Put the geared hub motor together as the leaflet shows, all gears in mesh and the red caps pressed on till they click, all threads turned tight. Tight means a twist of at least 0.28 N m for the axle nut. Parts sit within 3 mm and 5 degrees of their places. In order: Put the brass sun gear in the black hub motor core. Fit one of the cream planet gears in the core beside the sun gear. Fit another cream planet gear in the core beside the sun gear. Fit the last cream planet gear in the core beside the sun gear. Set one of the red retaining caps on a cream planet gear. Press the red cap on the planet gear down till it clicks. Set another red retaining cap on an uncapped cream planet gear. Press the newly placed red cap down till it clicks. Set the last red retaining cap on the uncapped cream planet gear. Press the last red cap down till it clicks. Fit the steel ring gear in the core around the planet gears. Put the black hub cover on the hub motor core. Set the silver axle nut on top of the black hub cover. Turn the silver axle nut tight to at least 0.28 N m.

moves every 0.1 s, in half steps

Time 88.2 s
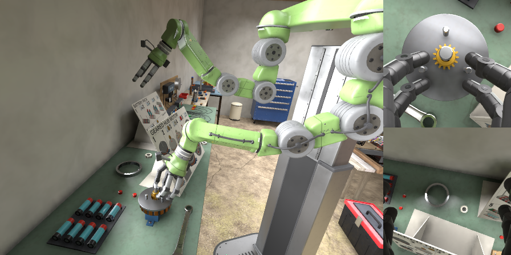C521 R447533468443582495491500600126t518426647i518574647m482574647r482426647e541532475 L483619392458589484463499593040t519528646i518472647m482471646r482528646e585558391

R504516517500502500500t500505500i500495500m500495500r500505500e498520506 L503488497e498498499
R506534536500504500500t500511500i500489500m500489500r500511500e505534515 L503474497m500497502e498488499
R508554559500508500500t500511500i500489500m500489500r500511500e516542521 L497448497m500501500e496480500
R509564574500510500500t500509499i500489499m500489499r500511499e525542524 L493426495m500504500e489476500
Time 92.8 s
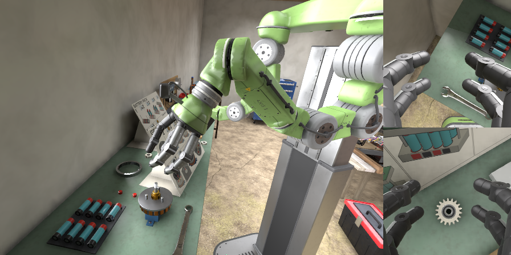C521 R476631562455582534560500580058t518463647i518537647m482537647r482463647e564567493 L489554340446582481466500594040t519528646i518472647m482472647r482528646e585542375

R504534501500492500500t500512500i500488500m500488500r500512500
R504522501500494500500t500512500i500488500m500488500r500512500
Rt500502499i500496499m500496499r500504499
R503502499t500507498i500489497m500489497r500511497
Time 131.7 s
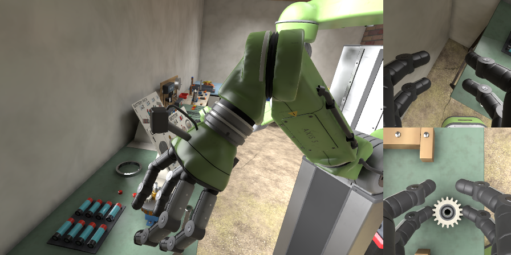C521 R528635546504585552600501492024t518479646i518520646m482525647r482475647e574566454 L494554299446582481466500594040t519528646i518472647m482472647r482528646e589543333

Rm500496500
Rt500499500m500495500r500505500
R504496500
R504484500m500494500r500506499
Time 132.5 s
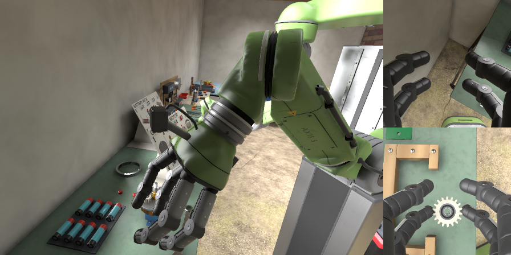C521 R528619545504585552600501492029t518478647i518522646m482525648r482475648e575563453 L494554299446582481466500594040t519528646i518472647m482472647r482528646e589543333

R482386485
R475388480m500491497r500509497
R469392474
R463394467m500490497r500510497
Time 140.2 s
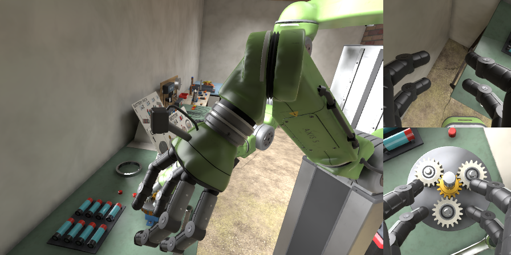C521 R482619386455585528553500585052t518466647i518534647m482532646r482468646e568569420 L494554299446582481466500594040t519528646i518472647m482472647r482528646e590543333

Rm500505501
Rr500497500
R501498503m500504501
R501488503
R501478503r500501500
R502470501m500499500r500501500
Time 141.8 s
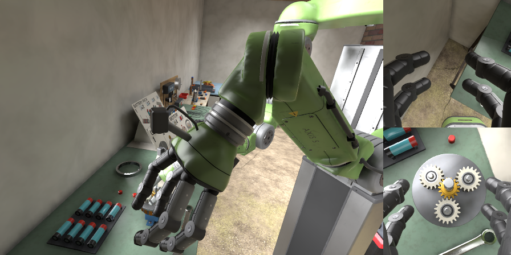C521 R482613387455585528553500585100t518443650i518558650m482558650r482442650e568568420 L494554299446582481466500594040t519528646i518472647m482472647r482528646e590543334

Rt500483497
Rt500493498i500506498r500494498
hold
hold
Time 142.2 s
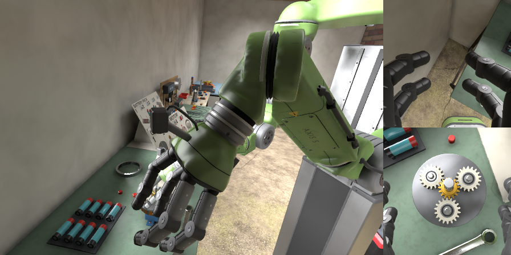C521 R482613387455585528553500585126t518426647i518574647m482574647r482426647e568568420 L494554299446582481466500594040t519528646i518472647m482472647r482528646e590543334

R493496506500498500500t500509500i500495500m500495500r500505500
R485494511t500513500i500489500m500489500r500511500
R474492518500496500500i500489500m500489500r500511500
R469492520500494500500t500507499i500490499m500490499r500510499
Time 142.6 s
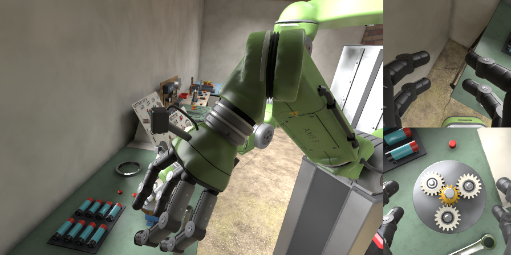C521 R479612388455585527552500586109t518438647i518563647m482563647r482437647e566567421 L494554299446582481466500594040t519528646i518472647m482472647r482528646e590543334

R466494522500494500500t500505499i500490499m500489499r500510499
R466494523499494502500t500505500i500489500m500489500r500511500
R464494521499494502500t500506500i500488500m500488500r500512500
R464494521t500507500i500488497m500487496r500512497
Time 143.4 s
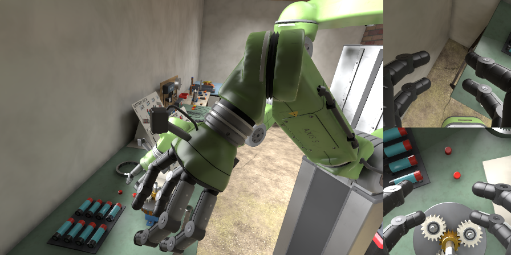C521 R463610397453585524545500589061t518455646i518533634m482532633r482468634e559566421 L494554299446582481466500594040t519528646i518472647m482472647r482528646e590543334

R463502518501496503500t500509490i500490497m500490497r500510497
R465502519499496502500t500512487i500494499m500494499r500506499
R465504519499496502500t500511491i500495500m500496500r500505500
R463506518500496500500t500508495
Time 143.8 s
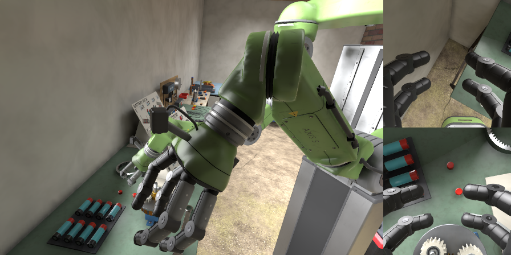C521 R455611400452585523543500590037t518470632i518524631m482523630r482476631e554565421 L494554299446582481466500594040t519528646i518472647m482472647r482528646e590543334

R464508516500496500500t500506499
R466510517499496502500t500505500
R468512518501496503500t500504500
R468512518499496502500
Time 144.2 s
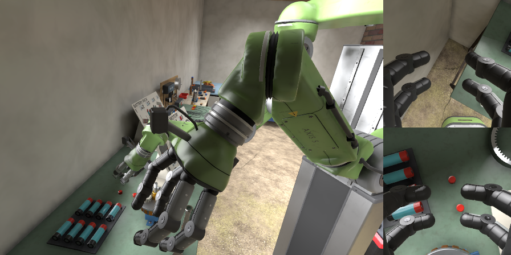C521 R447614404451584522540500592029t518477631i518522631m482522631r482478631e549563421 L494554299446582481466500594040t519528646i518472647m482472647r482528646e590543334

R468516518499496502500
R470520517499496502500
R470520517501496503500
R472522517502496501500
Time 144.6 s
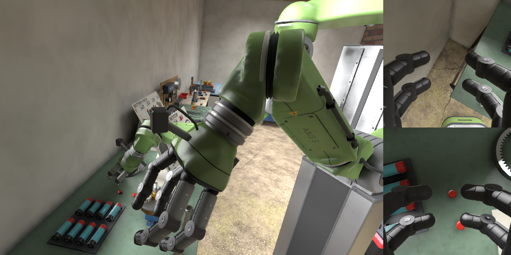C521 R440618407450584520538500593028t518478631i518522631m482522631r482478631e544562422 L494554299446582481466500594040t519528646i518472647m482472647r482528646e590543334

R476526519500496500500
R478528518499496502500
R482530515499496502500
R484530513499496502500
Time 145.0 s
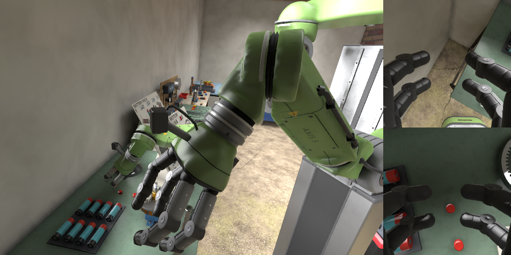C521 R435624411449584519535500594028t518478631i518522631m482522631r482478631e540561422 L494554299446582481466500594040t519528646i518472647m482472647r482528646e590543334

R489536511
R495536509
R499528504
R502520501
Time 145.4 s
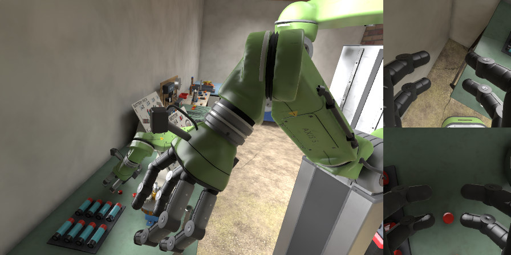C521 R433632412448584519534500594028t518478631i518522631m482522631r482478631e537560423 L494554299446582481466500594040t519528646i518472647m482472647r482528646e590543334

hold
hold
hold
hold
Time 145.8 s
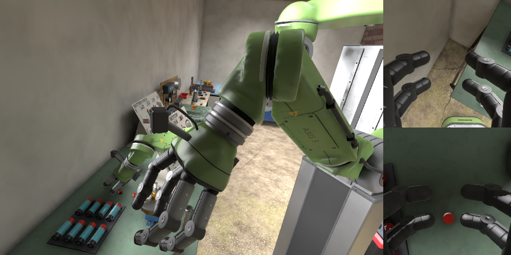C521 R433633412448584518534500594028t518478631i518522631m482522631r482478631e537560422 L494554299446582481466500594040t519528646i518472647m482472647r482528646e590543334

R502506501501492503500
R502512501501486503500
R504520500502480501500
R504522500500476500500
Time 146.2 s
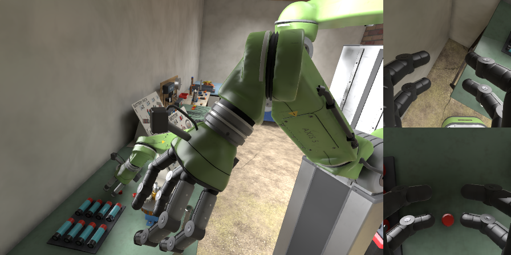C521 R433636412446583514524500597028t518478631i518522631m482522631r482478631e538561424 L494554299446582481466500594040t519528646i518472647m482472647r482528646e590543334

R504524500500478500500
R503516499499484502500
R503506499499490502500
hold
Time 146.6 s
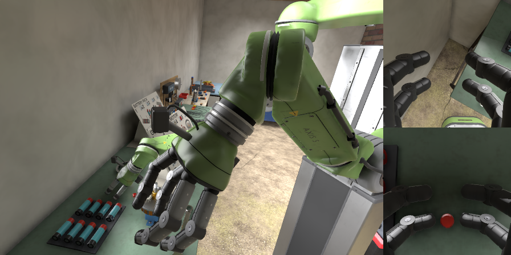C521 R433639411444583507513500599028t518478631i518522631m482522630r482478630e539562425 L494554299446582481466500594040t519528646i518472647m482472647r482528646e590543334

hold
Rt500502500i500497500m500498501r500502501
Rt500504500i500495500m500496501r500504501
Rt500504500i500495500
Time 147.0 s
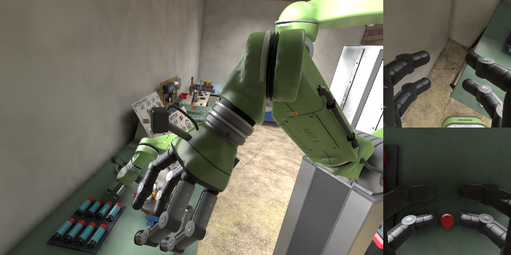C521 R433639411444583507513500599022t518480631i518519631m482520630r482481630e539562425 L494554299446582481466500594040t519528646i518472647m482472647r482528646e590543334

Rt500504500i500495500m500495500r500505500
Rt500503500i500495500m500495500r500505500
Rt500503500
Rt500503500m500497501r500503501
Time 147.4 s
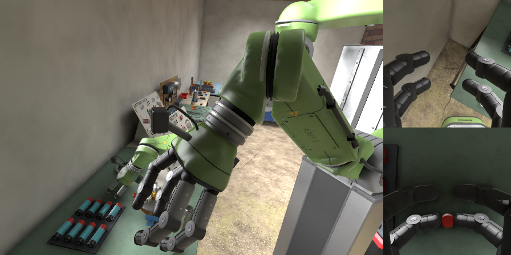C521 R433639411444583507513500599013t518484631i518514631m482515630r482485630e539562425 L494554299446582481466500594040t519528646i518472647m482472647r482528646e590543334

R504504501t500499499i500498499m500499500r500501500
Rt500501498i500496497m500496498r500504498
Ri500495497m500495498r500505498
Rt500503499i500494498m500494498r500506498
Ri500496499
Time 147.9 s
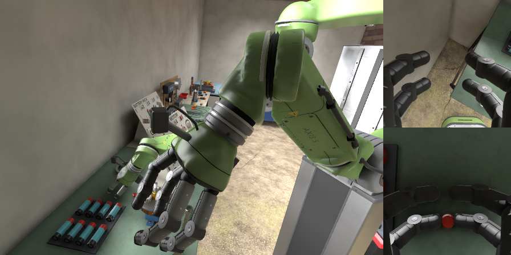C521 R433639411444583507513500599006t518486629i518508628m482514629r482486629e539562425 L494554299446582481466500594040t519528646i518472647m482472647r482528646e590543334

hold
hold
Rt500499502i500507503m500499502r500501502
hold
hold
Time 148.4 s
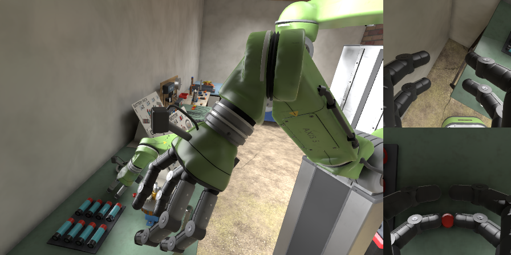C521 R433639411444583507513500599008t518486630i518511630m482514630r482486630e539562425 L494554299446582481466500594040t519528646i518472647m482472647r482528646e590543334

R504496501
R504486501500502500500
R511460498500510500500m500498500
R522436491500522500500
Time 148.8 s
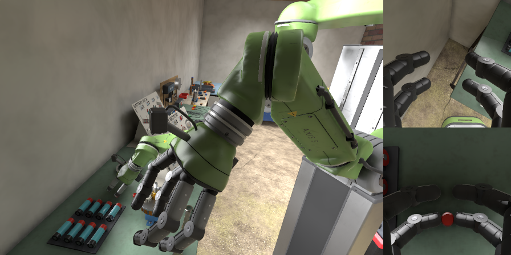C521 R434636411445583509516500599011t518486631i518513630m482515632r482485632e541563425 L493554299446582481466500594040t519528646i518472647m482472647r482528646e590543334

R537426486500532500500m500497499r500502499
R547428483500536500500r500503499
R553432479500538500500
R555438478500540500500m500497498r500503498
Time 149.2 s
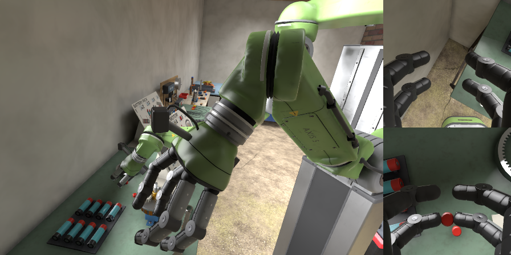C521 R442621408448583521538501592011t518486631i518513630m482514632r482486632e547564423 L494554299446582481466500594040t519528646i518472647m482472647r482528646e590543334

R560442477500540500500r500503498
R563448479501540498500m500496498
R569456481501540498500
R572464484500540500500m500496498r500504498
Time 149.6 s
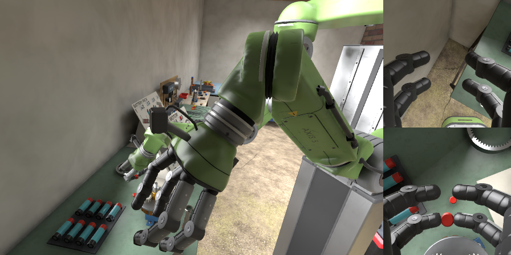C521 R455611404456583534562501578011t518486631i518513630m482514631r482486631e552563419 L494554299446582481466500594040t519528646i518472647m482472647r482528646e590543334

R573476487502540501500
R572488491501540498500
R572508497501540498500r500504498
R566526501501538498500m500496498
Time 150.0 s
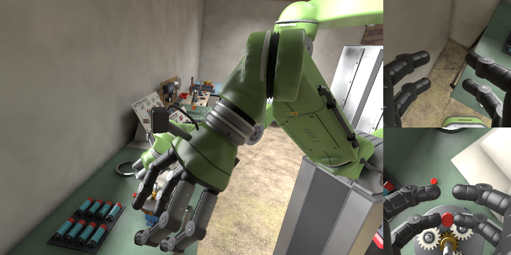C521 R470608403467583545581501558011t518486631i518513630m482514631r482486631e556563417 L494554299446582481466500594040t519528646i518472647m482472647r482528646e590543334

R546536502501526498500
R525536503500514500500m500496497r500505497
R510522502500506500500
R504506501
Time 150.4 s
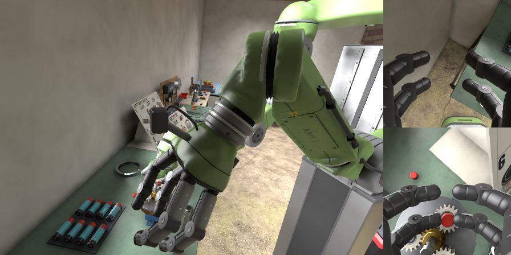C521 R477615403473583549588501548011t518486631i518513630m482514630r482486630e557565417 L494554299446582481466500594040t519528646i518472647m482472647r482528646e590543334

Rm500495498
hold
R502500501
R502502501
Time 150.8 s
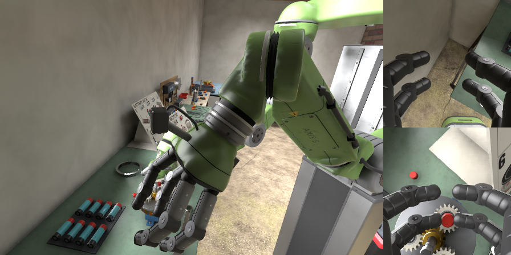C521 R477615403473583549588500548011t518486631i518513630m482514630r482486630e557564417 L494554299446582481466500594040t519528646i518472647m482472647r482528646e590543334

R500506500r500505498
R500508500
R502508501m500494498
R502508501
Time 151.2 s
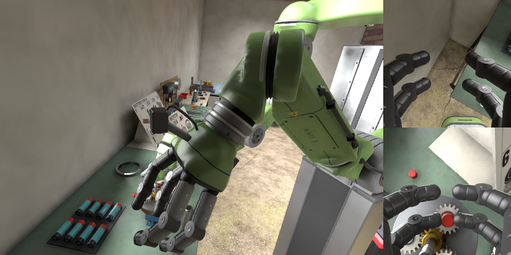C521 R477617403473583549588500547011t518486631i518513630m482514631r482486630e557565416 L494554299446582481466500594040t519528646i518472647m482472647r482528646e590543334

R502508501
R502508501
R502508501
hold
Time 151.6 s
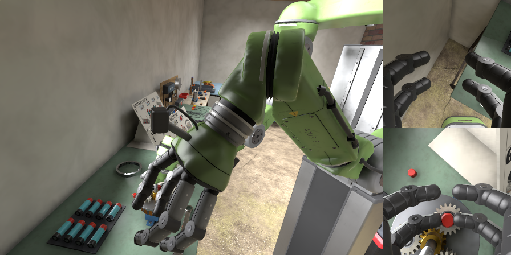C521 R477619403473583549588501547011t518486631i518513630m482514631r482486630e557565416 L494554299446582481466500594040t519528646i518472647m482472647r482528646e590543334

hold
hold
Rt500495500i500506500m500501498r500499499
Rt500492500i500508500m500504498r500495499
Rm500505498r500494499
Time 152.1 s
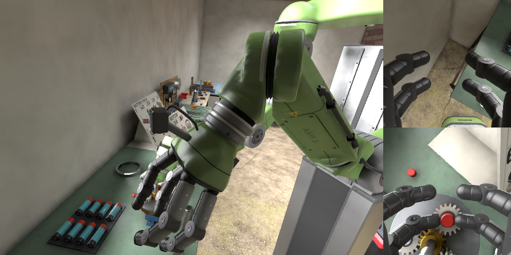C521 R477619403473583549588500548022t518480631i518519630m482516629r482484629e557565416 L494554299446582481466500594040t519528646i518472647m482472647r482528646e590543334

Rm500505500r500494500
Rm500504501
Rm500503502r500497501
Rr500498501
Rr500499501
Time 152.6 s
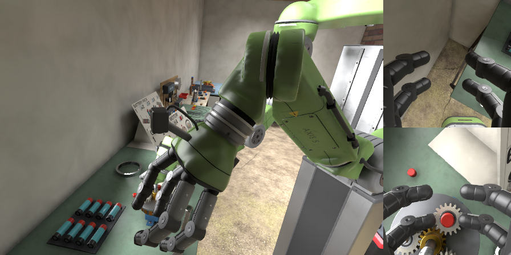C521 R477619403473583549588500548027t518478631i518521630m482520630r482478630e557565416 L494554299446582481466500594040t519528646i518472647m482472647r482528646e590543334

R502496501m500502501
R501486503
R496480499
R487478495
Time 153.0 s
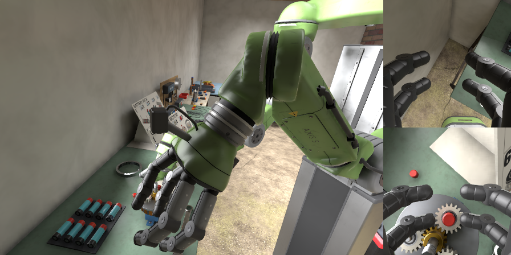C521 R476616402473583549588500548027t518478631i518521630m482522631r482478631e557565416 L494554299446582481466500594040t519528646i518472647m482472647r482528646e590543334

R480484490m500499500
R480492490501500498500
R486498493
hold
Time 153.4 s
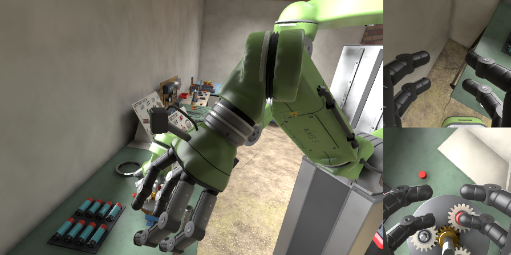C521 R472615400474583550588499547027t518478631i518521630m482521631r482478631e552562414 L494554299446582481466500594040t519528646i518472647m482472647r482528646e590543334

hold
hold
R501502503
R502508501
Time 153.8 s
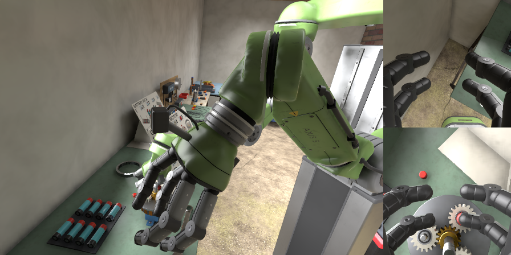C521 R472616400474583549588500548027t518478631i518521630m482521631r482478631e552562414 L494554299446582481466500594040t519528646i518472647m482472647r482528646e590543334

R502514501
R502520501m500501500
R504526501m500501501
R504532501m500500503
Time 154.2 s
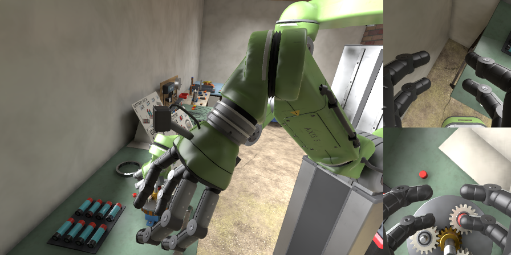C521 R472617401473583549588500548027t518478631i518521630m482522627r482478631e552562413 L494554299446582481466500594040t519528646i518472647m482472647r482528646e590543334

R504534501
R504536501m500500506
Rm500500507
Rm500499508
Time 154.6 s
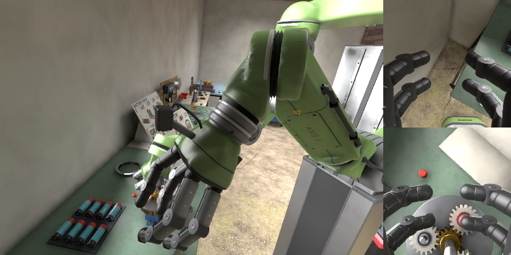C521 R472617401474584548587499548027t518478631i518521630m482523626r482478631e551562413 L495554299446582481466500594040t519528646i518472647m482472647r482528646e589543334

Rm500499509
Rm500499510
Ri500501500m500500510
R506530502m500500511
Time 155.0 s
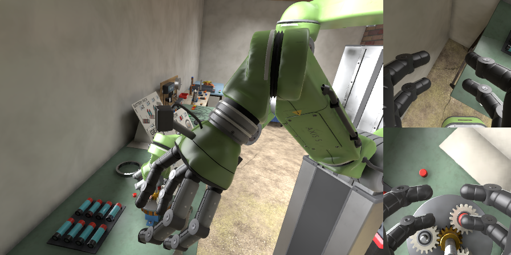C521 R472617400474584548587499549027t518478631i518522630m482522627r482478631e550562413 L495554299446582481466500594040t519528646i518472647m482472647r482528646e589543333

R506522502
R506512502m500500510
R503502503m500501509
R500492504m500503508
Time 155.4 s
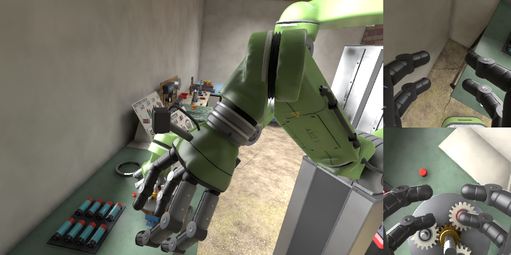C521 R472615400475584548588499548028t518478631i518522631m482521634r482478631e551562413 L494554298446582481466500594040t519528646i518472647m482472647r482528646e589543333

R500484506503500503500m500503505
R493468506500490504500
R485456505499480504500m500501498
R472466507499472502500m500499494
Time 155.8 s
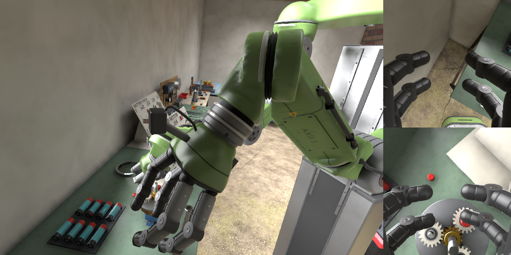C521 R469609400469583546583500556028t518478631i518522631m482523636r482478631e553562415 L494554299446582481466500594040t519528646i518472647m482472647r482528646e590543333

R458488510500468500500m500499494
R447512516500466500500m500500496
R440528523499464502500
R445544528499464502500m500500499
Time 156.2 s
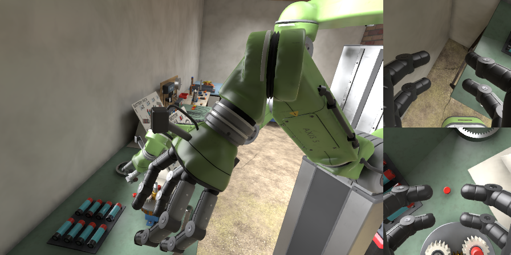C521 R457612404459583537566500575028t518478631i518522631m482522631r482478631e551563417 L494554299446582481466500594040t519528646i518472647m482472647r482528646e590543334

R452556531499464502500
R464568534499464502500
R475574533499466502500
R487570523499476502500
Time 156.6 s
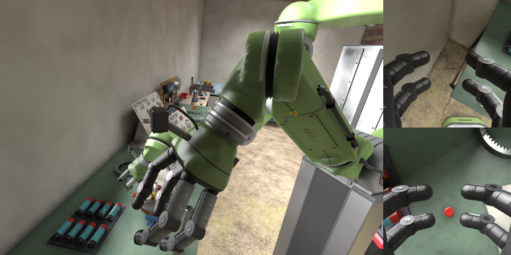C521 R449627410451583526547499588028t518478631i518522631m482522631r482478631e551566422 L494554299446582481466500594040t519528646i518472647m482472647r482528646e590543334

R496558511499488502500
R501534503
R502514501499498502500
hold
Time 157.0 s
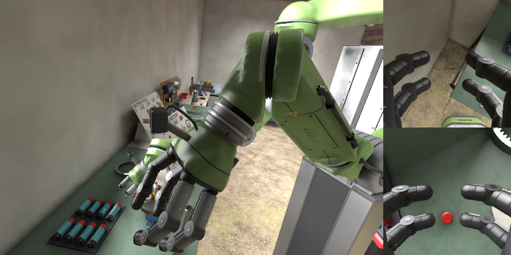C521 R449633411450583524543500590028t518478631i518522631m482522631r482478631e551567424 L494554299446582481466500594040t519528646i518472647m482472647r482528646e590543334

hold
R502504501
R502512501498500499500
R502520501
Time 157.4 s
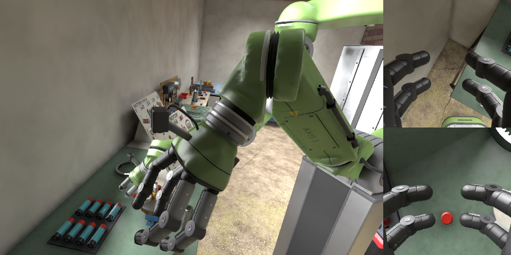C521 R449635411450583524543501590028t518478631i518522631m482522631r482478631e551568424 L494554299446582481466500594040t519528646i518472647m482472647r482528646e590543334

R502524501
R502522501
R503516499
hold
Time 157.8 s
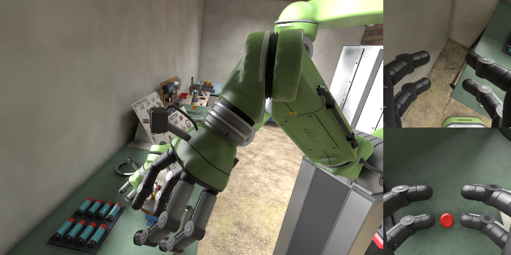C521 R449639410450583524543501590028t518478631i518522631m482522630r482478630e550568423 L494554299446582481466500594040t519528646i518472647m482472647r482528646e590543334

hold
hold
R502502501501500498500m500501501
hold
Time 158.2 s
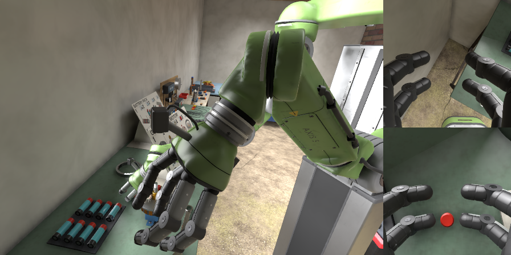C521 R449639410450584524543500590028t518478631i518522631m482522630r482479630e550568423 L494554299446582481466500594040t519528646i518472647m482472647r482528646e590543334

hold
Rt500503500i500497500m500498501r500502501
Rt500505500i500495500m500496501r500504501
Ri500495500m500495500r500505500
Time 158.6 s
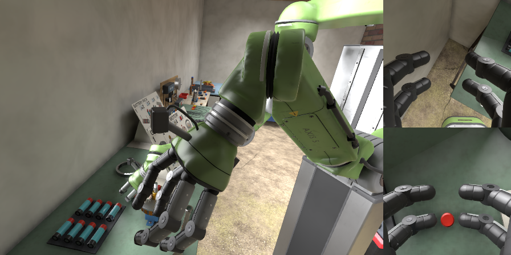C521 R449639410450584524543500590021t518482631i518519631m482519631r482481631e550567423 L494554299446582481466500594040t519528646i518472647m482472647r482528646e590543334

Rt500503500i500495500m500495500r500505500
Rt500503500i500495500m500495500r500505500
hold
Rt500498499i500500499m500500501r500500501
Rt500500499i500498499m500498499r500503499
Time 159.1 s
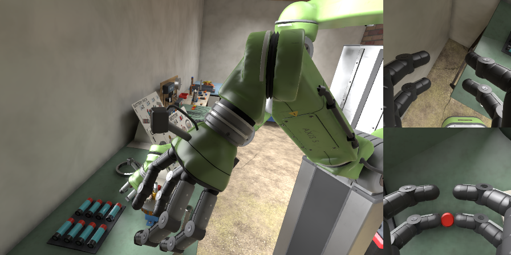C521 R449639410450584524543500590014t518484630i518514630m482515630r482485630e550567423 L494554299446582481466500594040t519528646i518472647m482472647r482528646e590543334

Rt500502498i500495497m500495497r500505497
hold
Rt500503499i500495498m500494498r500506498
hold
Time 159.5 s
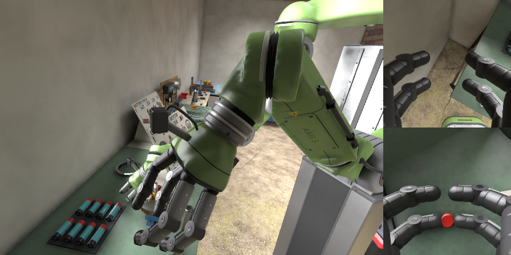C521 R449639410451584524543500590005t518487629i518509627m482514629r482486629e550567423 L494554299446582481466500594040t519528646i518472647m482472647r482528646e590543334

hold
Rm500494498
Rt500499502i500506503m500499501r500500501
hold
Rm500499501
